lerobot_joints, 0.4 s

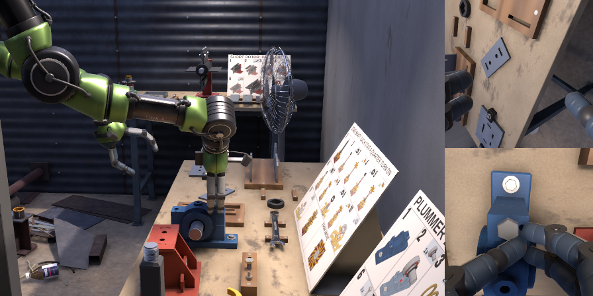R joints -18 16 62 39 -77 91, 508 -17 905, -1 -4 -100, 16 -99 3, 0, tips 0 -2 141, 12 12 146, -12 11 146. L joints 4 -42 116 2 -68 9, 277 242 940, 70 14 -70, -67 -19 -71, 80, tips 0 50 145, 12 -48 146, -12 -48 146. Torso joints 839. Base. Camera 599 -1114 1350, -6 96 -27, 100 7 0
{"right_j1.pos": -18.0, "right_j2.pos": 16.4, "right_j3.pos": 62.2, "right_j4.pos": 38.8, "right_j5.pos": -76.6, "right_j6.pos": 90.7, "right_grip.pos": 0, "right_thumb_x.pos": 0.0, "right_thumb_y.pos": -2.5, "right_thumb_z.pos": 141.2, "right_index_x.pos": 11.5, "right_index_y.pos": 11.6, "right_index_z.pos": 146.5, "right_middle_x.pos": -11.5, "right_middle_y.pos": 10.6, "right_middle_z.pos": 146.4, "left_j1.pos": 3.8, "left_j2.pos": -42.1, "left_j3.pos": 115.7, "left_j4.pos": 1.5, "left_j5.pos": -68.0, "left_j6.pos": 9.4, "left_grip.pos": 64, "left_thumb_x.pos": 0.0, "left_thumb_y.pos": 49.7, "left_thumb_z.pos": 145.0, "left_index_x.pos": 11.5, "left_index_y.pos": -47.5, "left_index_z.pos": 146.5, "left_middle_x.pos": -11.5, "left_middle_y.pos": -47.8, "left_middle_z.pos": 146.4, "t1.pos": 839.4, "forward.pos": 0.0, "left.pos": 0.0, "turn_left.pos": 0.0}

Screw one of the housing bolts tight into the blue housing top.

{"right_j1.pos": -22.5, "right_j2.pos": 9.9, "right_j3.pos": 70.9, "right_j4.pos": 19.0, "right_j5.pos": -44.7, "right_j6.pos": 150.0, "right_grip.pos": 12, "right_thumb_x.pos": 0.0, "right_thumb_y.pos": -26.3, "right_thumb_z.pos": 149.7, "right_index_x.pos": 11.5, "right_index_y.pos": 6.5, "right_index_z.pos": 145.6, "right_middle_x.pos": -11.5, "right_middle_y.pos": 7.3, "right_middle_z.pos": 146.1, "left_j1.pos": 3.1, "left_j2.pos": -41.1, "left_j3.pos": 115.4, "left_j4.pos": 1.3, "left_j5.pos": -69.1, "left_j6.pos": 10.2, "left_grip.pos": 64, "left_thumb_x.pos": 0.0, "left_thumb_y.pos": 49.5, "left_thumb_z.pos": 145.0, "left_index_x.pos": 11.5, "left_index_y.pos": -47.8, "left_index_z.pos": 146.5, "left_middle_x.pos": -11.5, "left_middle_y.pos": -48.0, "left_middle_z.pos": 146.4, "t1.pos": 838.6, "forward.pos": 0.1, "left.pos": 0.3, "turn_left.pos": 0.0}
